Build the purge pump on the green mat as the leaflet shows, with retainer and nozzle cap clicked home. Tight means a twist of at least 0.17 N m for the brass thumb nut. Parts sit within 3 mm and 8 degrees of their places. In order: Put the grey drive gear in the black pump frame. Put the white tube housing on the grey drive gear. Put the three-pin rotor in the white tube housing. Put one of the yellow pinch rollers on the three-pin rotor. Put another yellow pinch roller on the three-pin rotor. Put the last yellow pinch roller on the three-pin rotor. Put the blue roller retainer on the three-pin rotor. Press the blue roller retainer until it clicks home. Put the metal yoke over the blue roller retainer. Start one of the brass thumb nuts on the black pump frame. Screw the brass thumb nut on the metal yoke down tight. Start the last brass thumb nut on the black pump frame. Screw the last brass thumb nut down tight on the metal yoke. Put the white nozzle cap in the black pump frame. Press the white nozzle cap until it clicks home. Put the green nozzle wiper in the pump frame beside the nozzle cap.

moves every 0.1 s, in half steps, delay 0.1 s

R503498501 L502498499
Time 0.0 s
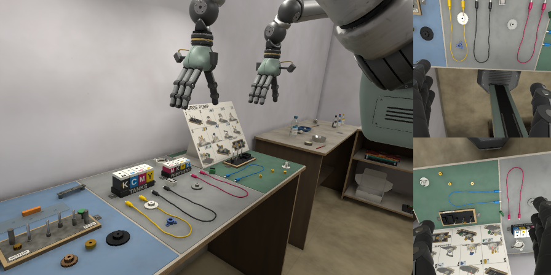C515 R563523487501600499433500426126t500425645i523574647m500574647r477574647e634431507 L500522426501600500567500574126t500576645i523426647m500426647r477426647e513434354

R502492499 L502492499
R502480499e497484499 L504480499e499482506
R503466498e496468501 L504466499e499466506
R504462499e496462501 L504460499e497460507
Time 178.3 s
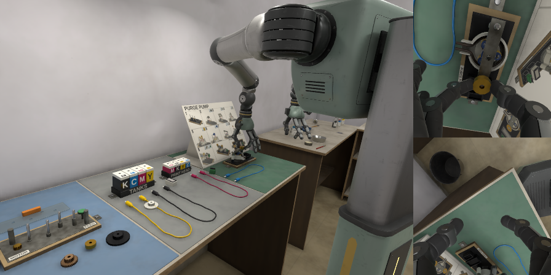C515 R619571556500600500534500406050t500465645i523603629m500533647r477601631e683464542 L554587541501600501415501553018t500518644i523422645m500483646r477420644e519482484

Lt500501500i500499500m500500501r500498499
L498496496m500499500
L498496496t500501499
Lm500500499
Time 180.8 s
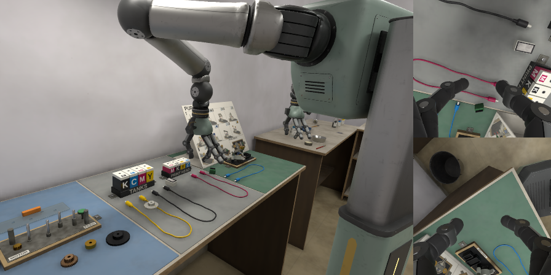C515 R619571556500600500534500406050t500465645i523603629m500533647r477601631e683464542 L498576458501600501411500546036t500528645i523399631m500474647r477402634e462473398

L434500402499496502500
L434500402
L436500403499498502500
L436500403500496500500
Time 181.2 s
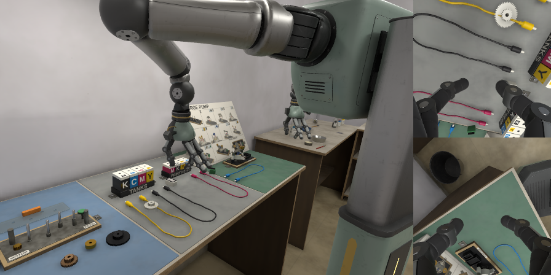C515 R618571556500600500534500406050t500465645i523603629m500533647r477601631e683464542 L485576440501600501410500544036t500528645i523399631m500474647r477402634e467477375

L438500404500496500500
L436500403e553500415
L438500404499498502500e548482434
Re496500502 L436498403499496502500e545472444
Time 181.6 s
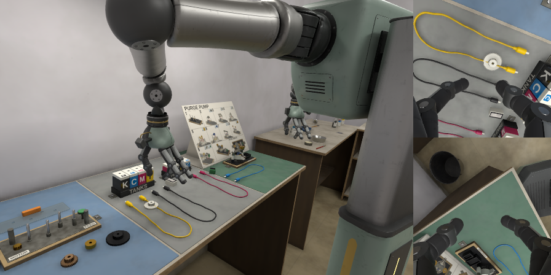C515 R619571556500600500534500406050t500465645i523603629m500533647r477601631e683465542 L471576418501600501409501542036t500528645i523399631m500474647r477402634e479481350

L433498406
L435500404499498502500
L434498402500496503500
L438502404500496503500
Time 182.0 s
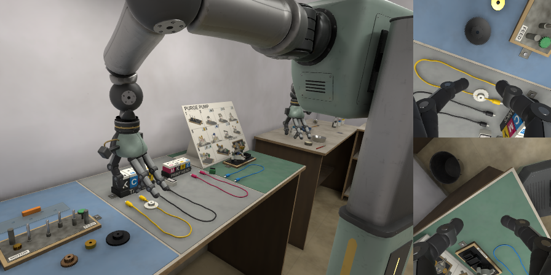C515 R618571556500600500534500406050t500465645i523603629m500533647r477601631e682465542 L455576394501600500408501540036t500528645i523399631m500474647r477402634e491476337

L442520408e514500488
L450540424499498502500e500510500
L470562454
L489574484
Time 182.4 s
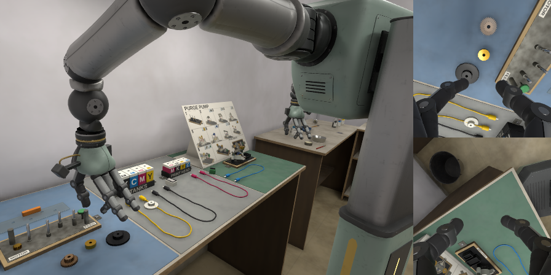C515 R619571556500600500534500406050t500465645i523603629m500533647r477601631e683465542 L444581377501600500408500538036t500528645i523399631m500474647r477402634e493476336

L500564497
L503540500
L506518499
hold
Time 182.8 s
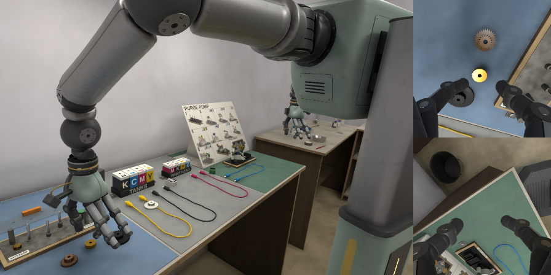C515 R618571556500600500534500406050t500465645i523603629m500533647r477601631e683465542 L442595375500600500407501538036t500528645i523399631m500474647r477402634e488477340

hold
hold
hold
hold
L503498502
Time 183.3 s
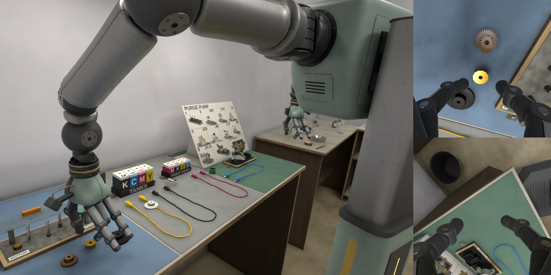C515 R618571556500600500534500406050t500465645i523603629m500533647r477601631e683465542 L442595375500600500407500538036t500528645i523399631m500474647r477402634e488477340

hold
L504498501
hold
L503498500
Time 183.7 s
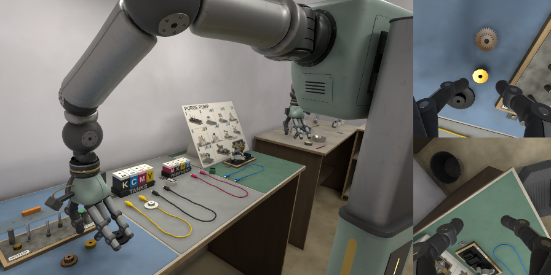C515 R618571556500600500534500406050t500465645i523603629m500533647r477601631e683465542 L442595376500600500407500538036t500528645i523399631m500474647r477402634e488478340

hold
L503506500
L504518498
L504526498
L504528498
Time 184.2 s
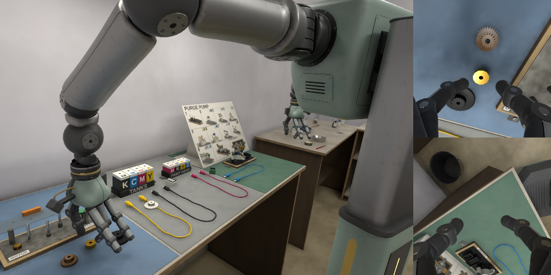C515 R618571556500600500534500406050t500465645i523603629m500533647r477601631e683465542 L443597376500600500407500538036t500528645i523399631m500474647r477402634e487478341

L503520500e490510510
L503508500e498506503
Le500506500
hold
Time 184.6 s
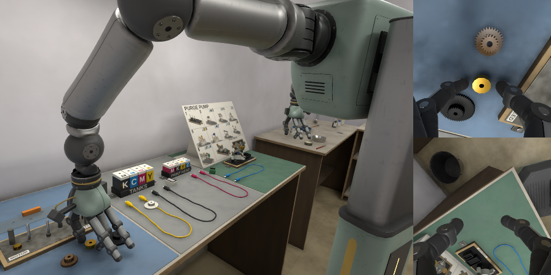C515 R618571556500600500534500406050t500465645i523603629m500533647r477601631e683465542 L443602376500600500407500538036t500528645i523399631m500474647r477402634e486479343

hold
hold
Lt500496500i500498498m500504500
L501496498t500494500m500506500
L501498498
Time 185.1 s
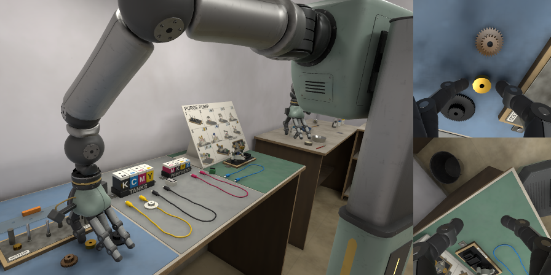C515 R618571556500600500534500406050t500465645i523603629m500533647r477601631e683465542 L443602376500600500407500538032t500526645i523400631m500476647r477402634e486479343

L503500500t500494500m500506500
Lt500494500m500505500
Lt500496499i500498498m500505499r500496496
Lt500494497i500501501m500510496r500498499
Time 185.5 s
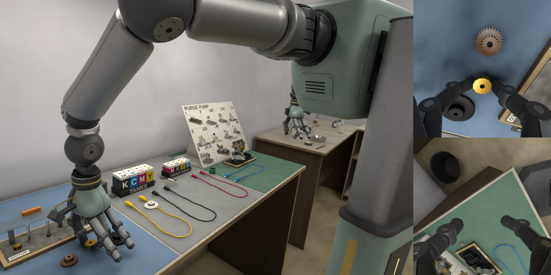C515 R618571556500600500534500406050t500465645i523603629m500533647r477601631e683465542 L443602376500600500407500538022t500520646i523400632m500481647r477402634e486479343

Li500505504m500511496r500502502
Lt500493498i500507505m500512496r500505504
Li500507505r500507505
Li500507505r500506504
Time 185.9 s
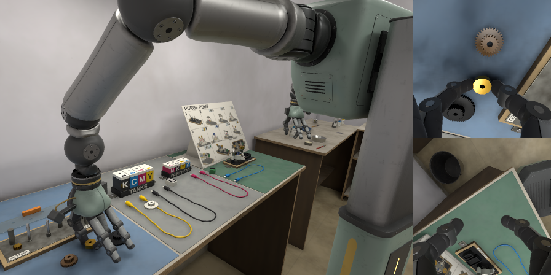C515 R618571556500600500534500406050t500465645i523603629m500533647r477601631e683465542 L443602376500600500407500538020t500520645i523406636m500483646r477405636e486479343

Li500507504m500510497r500504503
Li500507504r500505503
hold
Li500506503r500503502
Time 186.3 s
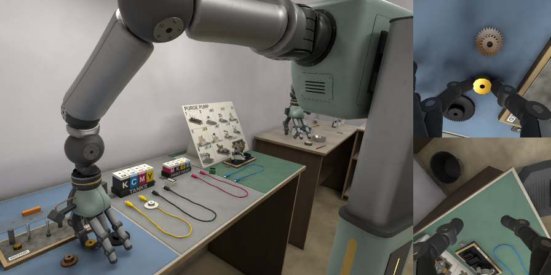C515 R618571556500600500534500406050t500465645i523603629m500533647r477601631e683465542 L443602376500600500407500538020t500520645i523414641m500482647r477410640e486479343

L502498497r500503502
hold
Li500504502r500501500
hold
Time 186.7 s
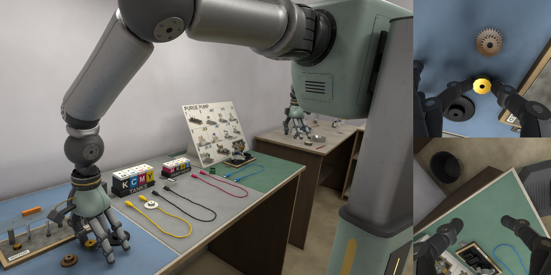C515 R618571556500600500534500406050t500465645i523603629m500533647r477601631e683465542 L443602376500600500407500538020t500520645i523419644m500482647r477415642e486479343

Lr500501500
L503488500r500503501
L503470500r500504502
L503444500m500511496r500504502
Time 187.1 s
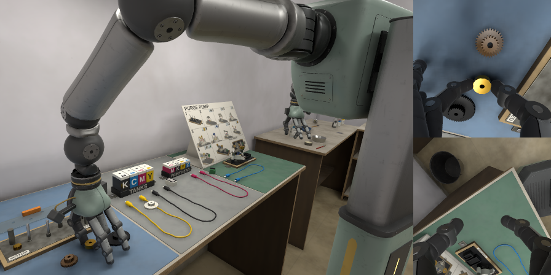C515 R618571556500600500534500406050t500465645i523603629m500533647r477601631e683465542 L443601376500600500407500538020t500520645i523422645m500482647r477418643e487479341

L503420500r500504502
L510406510500496500500
L520402526500490500500e525490477
Re497496500 L537426551501480498500e513500490
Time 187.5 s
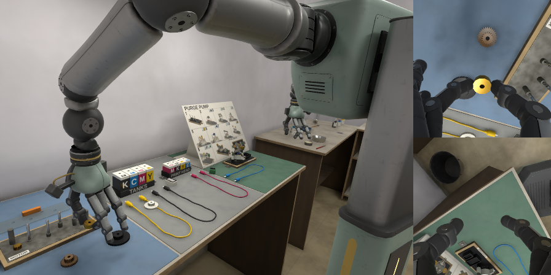C515 R618571556500600500534500406050t500465645i523603629m500533647r477601631e682464542 L444583377500600500407500536020t500520645i523422645m500482647r477421645e494476335

L553462579501468498500
L565490596498462499500e471496528
L566496601498460499500
L570500596500460497500
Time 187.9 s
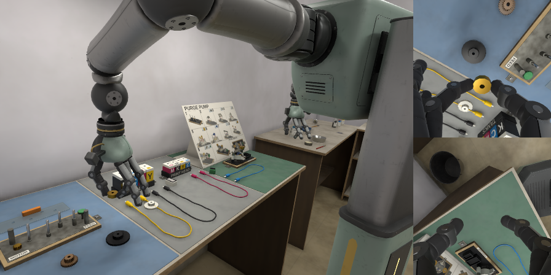C515 R618571556500600500534500406050t500465645i523603629m500533647r477601631e682464542 L455576394499600499401499513020t500520645i523422645m500482647r477422645e489475340

L568498595501460498500
L568498595501460498500
L568498598501460498500
L568498598501460498500
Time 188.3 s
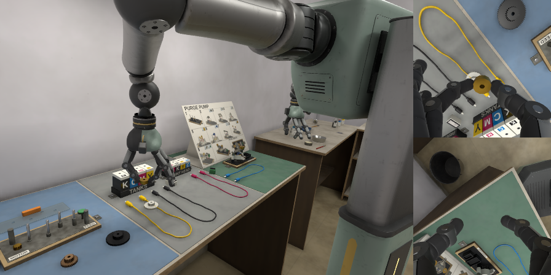C515 R618571556500600500534500406050t500465645i523603629m500533647r477601631e682464542 L469576416500600500401500483020t500520645i523422645m500482647r477422645e478477352

L567498597500460500500
L566498594500460500500
L568498595501460498500e451510619
L567498594501460498500
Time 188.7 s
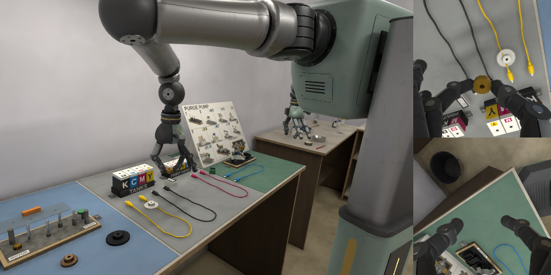C515 R618571556500600500534500406050t500465645i523603629m500533647r477601631e682464542 L484576437500600500411500454020t500520645i523422645m500482647r477422645e466480375

L564496594500460500500
L566498594498460499500
L568498595501460498500e493484644
L567498594501460498500e505464645
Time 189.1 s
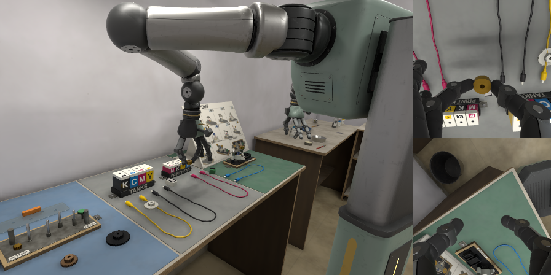C515 R618571556500600500534500406050t500465645i523603629m500533647r477601631e682464542 L496576456500600499426500433020t500520645i523422645m500482647r477422645e462482397

L564496594500460500500e518472645
L567496594500460500500e528494630
Re497500500 L566498594503460500500e541492624
L566498594501460498500e550482619
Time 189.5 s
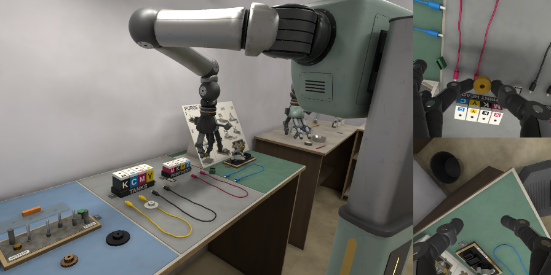C515 R619571556500600500534500406050t500465645i523603629m500533647r477601631e682464542 L510576478500600500449500414020t500520645i523422645m500482647r477422645e466476428

Re499506502 L564496594500460500500
L565498596502460501500
L565500593503462500500e564512587
L565494596503462500500e568508585
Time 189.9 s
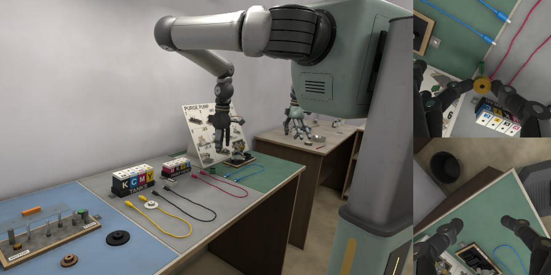C515 R619572556500600500534500406050t500465645i523603629m500533647r477601631e683465542 L524576499500600499477499403020t500520645i523422645m500482647r477422645e478476452

Re496502502 L565498593501460498500e579500584
L558506585501464498500e578494575
L548516575503470500500e572506560
L533528548502480501500
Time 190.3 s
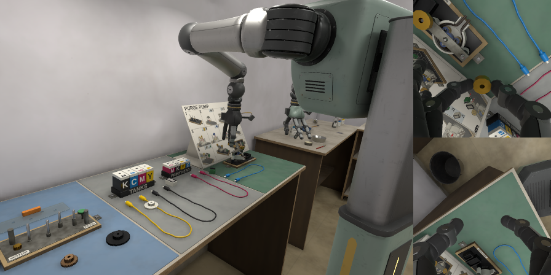C515 R619571556500600500534500406050t500465645i523603629m500533647r477601631e683464542 L538577520500600499507499400020t500520645i523422645m500482647r477422645e494475470

L514532521502490501500
L502524504
hold
hold
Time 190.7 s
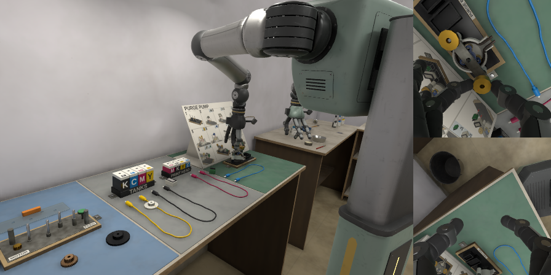C515 R619572556500600500534500406050t500465645i523603629m500533647r477601631e683464542 L543583527500600500517500401020t500520645i523422645m500482647r477422645e502480476

hold
hold
hold
hold
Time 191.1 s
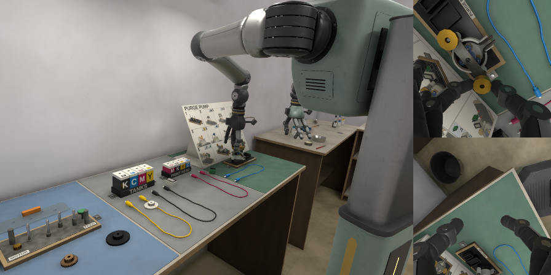C515 R619571556500600500534500406050t500465645i523603629m500533647r477601631e683464542 L543583527500600500516500401020t500520645i523422645m500482647r477422645e502480476

L496500495
hold
hold
hold
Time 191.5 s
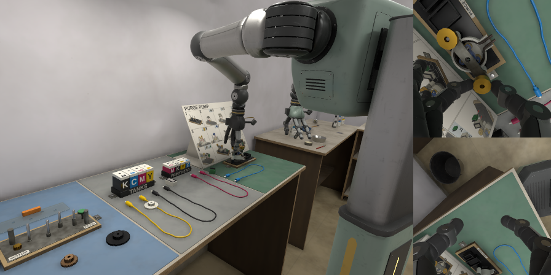C515 R619571556500600500534500406050t500465645i523603629m500533647r477601631e683464542 L543583527500600500516500401020t500520645i523422645m500482647r477422645e502480475

L498498496
L499498494501500498500
L499498494
hold
L498500496
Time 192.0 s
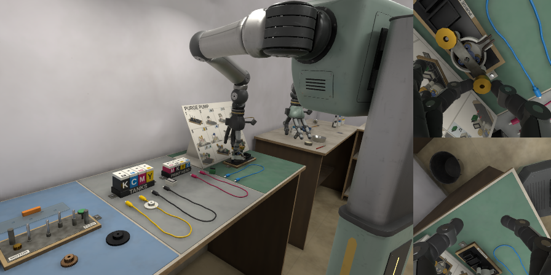C515 R619572556500600500534500406050t500465645i523603629m500533647r477601631e683464542 L543583527500600500516500401020t500520645i523422645m500482647r477422645e501480475

L498504496
L500506497
L500506497
L498506499
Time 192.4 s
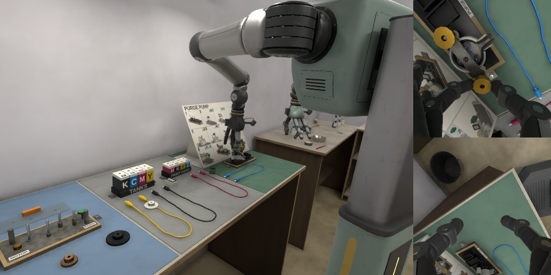C515 R619572556500600500534500406050t500465645i523603629m500533647r477601631e683464542 L543585527500600500516500401020t500520645i523422645m500482647r477422645e501481475

L498506499
L500504497
L500498497
hold
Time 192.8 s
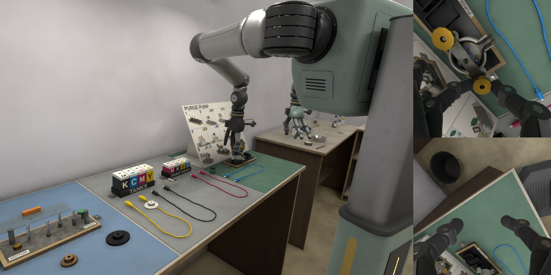C515 R619571556500600500534500406050t500465645i523603629m500533647r477601631e683464542 L542586527500600500516500401020t500520645i523422645m500482646r477422645e501482475

hold
hold
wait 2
L500498497500514500500t500492497m500512496
L500498497500534500500t500491497m500513496
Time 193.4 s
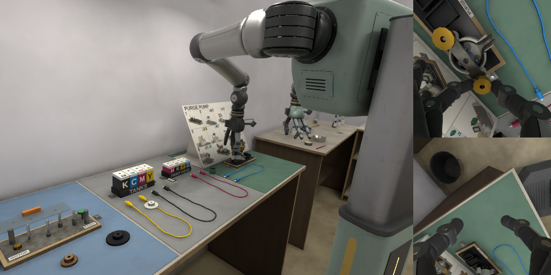C515 R619571556500600500534500406050t500465645i523603629m500533647r477601631e683464542 L542585527500600500515500401020t500520645i523422645m500482646r477422645e501481475

L500498497502566501500m500514495
L498498496502590501500
L498498496500602500500e511470511
L500500497499606502500
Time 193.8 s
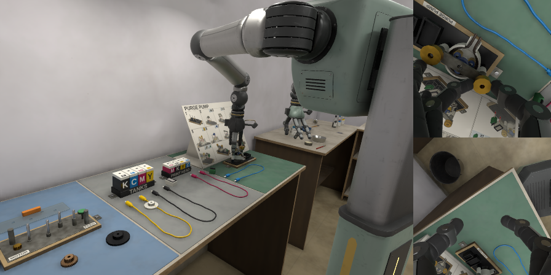C515 R619571556500600500534500406050t500465645i523603629m500533647r477601631e683464542 L542585527500600501471501404019t500520645i523419644m500483647r477422645e502478475

L498500496500606503500
L498498496500604503500e521468511
L500500493499606502500
L499500494499606502500
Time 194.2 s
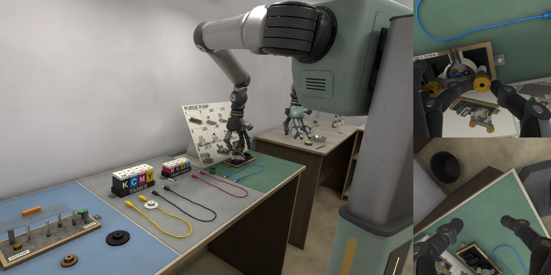C515 R619572556500600500534500406050t500465645i523603629m500533647r477601631e683464542 L543585527501600501408501462019t500519645i523422645m500482647r477419644e505469478

L498498496499604502500
L498498496500606503500e517486508
L498498496500604503500e509496505
L498498496500604503500e503504502
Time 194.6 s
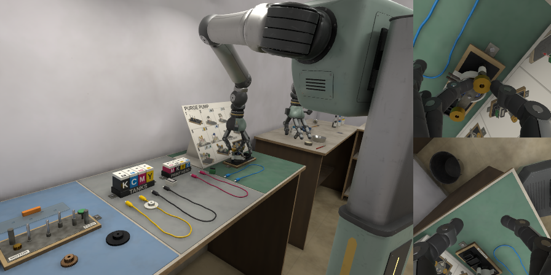C515 R619572556500600500534500406050t500465645i523603629m500533647r477601631e683464542 L543585527501600500408501539019t500519645i523422645m500482647r477422645e508466479

L497498498500604503500e503504502
L495498496500606503500e502502501
L495498496500604503500e502504501
L497498498499604502500e502500501
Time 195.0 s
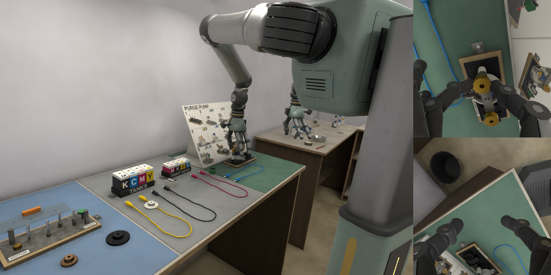C515 R619572556500600500534500406050t500465645i523603629m500533647r477601631e683464542 L543585527501600500454500589019t500519645i523422645m500482647r477422645e508466479

L497498498500604500500e502502501
L495498496502604501500e508496503
L495498496502602501500e502500501
L497498498502604501500e502504501
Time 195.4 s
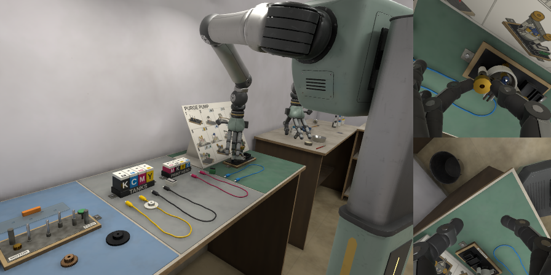C515 R619572556500600500534500406050t500465645i523603629m500533647r477601631e683464542 L543586526501600500540500592019t500520645i523422645m500483646r477422645e509465479

L496498499502604501500e502504501
L496498499502604501500e502504501
L496498499502604501500e502504501
L496498499502596501500e502502501
